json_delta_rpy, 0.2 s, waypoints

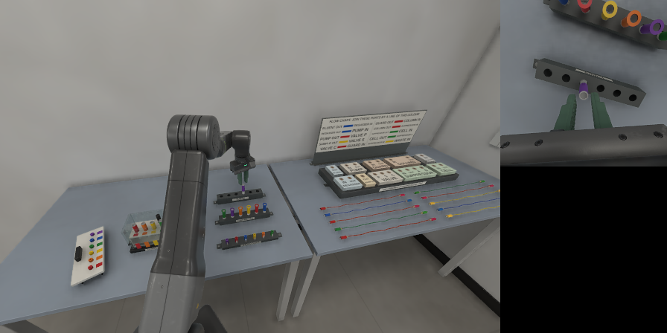R 457 -518 115, 0 0 -100, 13 99 0, 21. Base. Camera -103 -62 691, 62 -55 -56, -67 -74 0

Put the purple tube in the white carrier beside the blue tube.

{"arm": {"position": {"x": 0.8, "y": 0.5, "z": -12.1}}}
